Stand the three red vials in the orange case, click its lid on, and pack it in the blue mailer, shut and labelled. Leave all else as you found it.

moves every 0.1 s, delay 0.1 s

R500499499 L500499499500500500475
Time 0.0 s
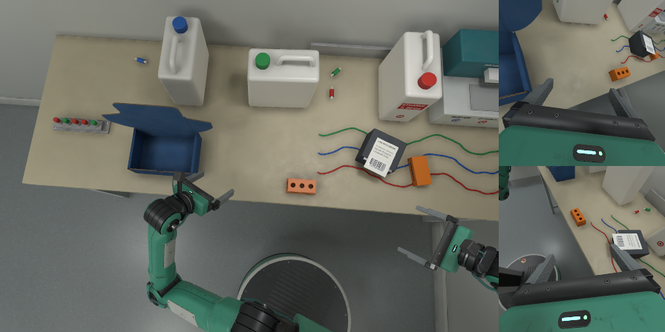C579 R606710248437565543540480589110e695733176 L474733282555566551581473448110e428768197

R503502503500499499500 L505500499500502501500
R508507508499497498500 L512501499501505502500
R515514517497495497500 L522503499501509503500
R522520526496492496500 L531504500502513504500
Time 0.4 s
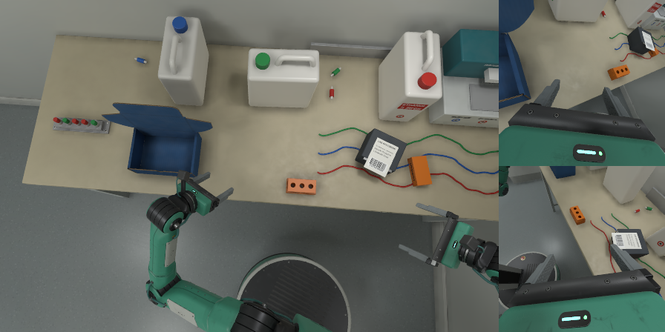C579 R608712251437567540537480591110e694733177 L478733282556567549579474444085e428767198

R526524533495491495500 L537506501502516505500
R528526535495490494500 L540507500502518506500
R529527535495490493500 L541507499502518506500
R530526535495490493500 L541507499502518506500
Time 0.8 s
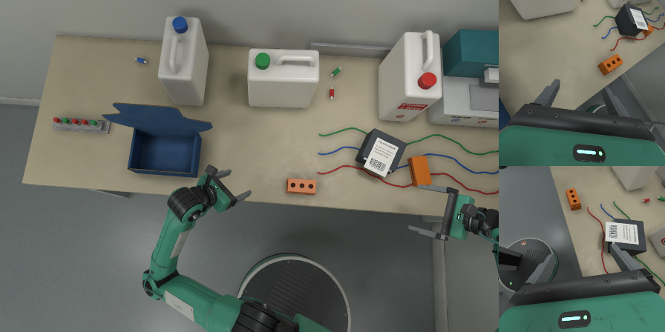C579 R619723266438574526523485596110e692732181 L493736283561571536565482426085e426763205

R529526535495490493500 L541506500503518506500
R529526536495490494500 L541506501503518506500
R529526536495490494500 L541506500502518506500
R529526535495490493500 L540507500502518506500
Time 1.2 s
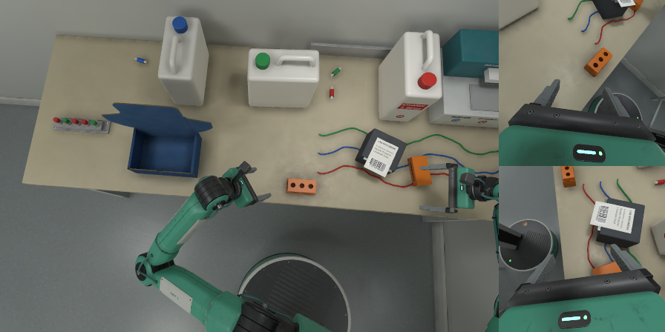C579 R632734281442581510506492599110e686728191 L511740283561576523545490411085e423754216

R526522530496491493500 L539506500503518506500
R521517524497493495500 L537506500503517505500
R516512519498495496500 L534505500502515505500e507470537
R511508513499497497500 L531505500502514504500e520495535
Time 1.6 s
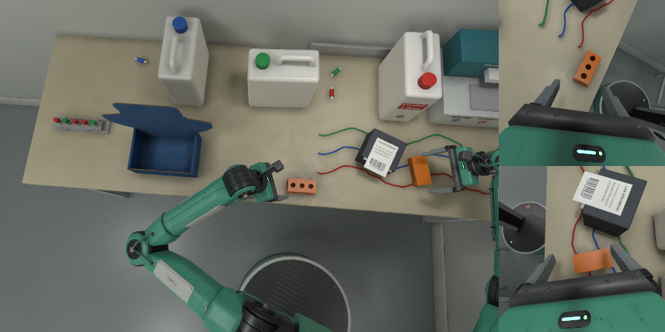C579 R642744293447585498493498600110e676721203 L527743283558581510521496402085e421737232

R508505508499498498500 L529505500502514504500e531515534
R505503503 L529504500501513504500
R502500500500500499500 L527503500501512504500
L520502499501509503500
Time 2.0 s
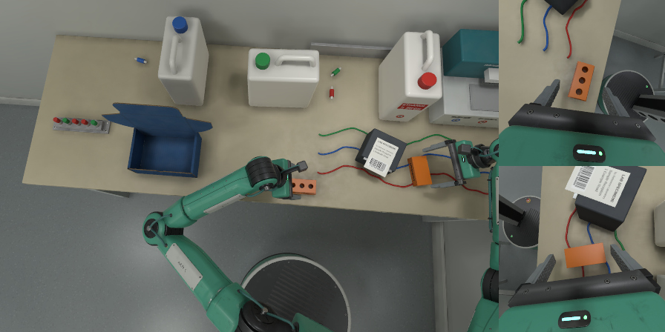C579 R645746297450586495491500600110e671717208 L539746284554584500502499400085e432739246

L513501498501506502500
L507500499501503501500
hold
hold
